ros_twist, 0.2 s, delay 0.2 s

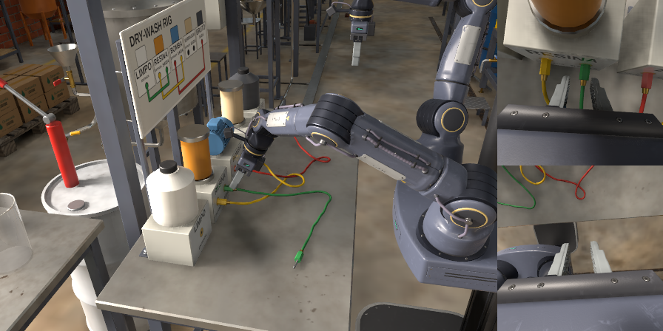R 319 -311 1215, 2 1 -100, 0 -100 -1, 32. L 644 -3 929, 47 2 -88, 4 -100 0, 32. Base. Camera 329 1026 1623, 22 -83 -51, -97 -23 -5

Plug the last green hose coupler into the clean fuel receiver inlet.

right_twist: {linear: {x: 0.000, y: 0.000, z: 0.000}, angular: {x: 0.00, y: 0.00, z: 0.00}}
right_gripper: {position: 0.032}
left_twist: {linear: {x: -0.111, y: 0.106, z: 0.007}, angular: {x: 0.00, y: -0.02, z: 0.73}}
left_gripper: {position: 0.033}
cmd_vel: {linear: {x: 0.000, y: 0.000}, angular: {z: 0.00}}
